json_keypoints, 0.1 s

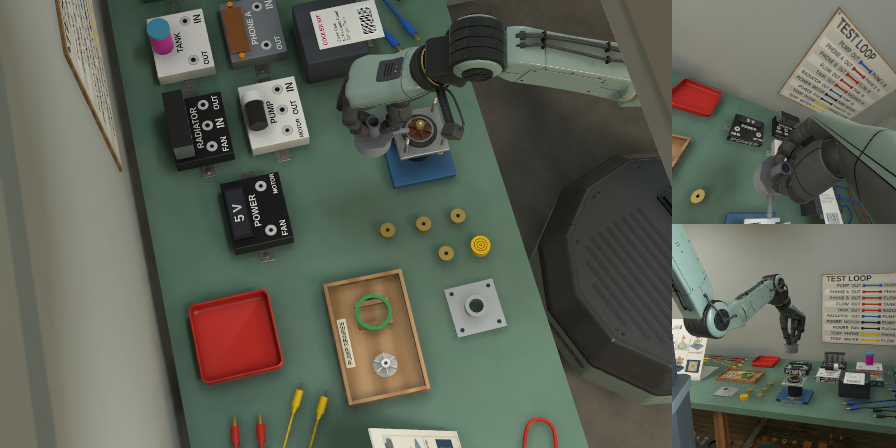R 616 -358 216, -1 1 -100, 71 -70 -1, 12, tips 19 40 148, 31 71 149, 8 71 150, -14 51 68. Base. Camera 1051 163 1591, -20 -29 -94, -83 56 1
{"arm": {"points": [616.8, -358.5, 336.4, 604.5, -346.5, 216.5, 627.4, -369.3, 216.2], "thumb": [19.2, 39.7, 148.5], "index": [30.8, 71.0, 149.5], "middle": [8.4, 71.0, 150.0], "ring": [-13.8, 51.5, 67.5]}, "base": [0.0, 0.0, 0.000]}

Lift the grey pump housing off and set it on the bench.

{"arm": {"points": [659.8, -356.5, 318.3, 652.7, -349.1, 198.3, 667.1, -363.4, 198.3], "thumb": [20.2, 57.6, 142.5], "index": [29.6, 63.8, 146.9], "middle": [7.6, 61.6, 145.4], "ring": [-13.8, 51.1, 67.7]}}
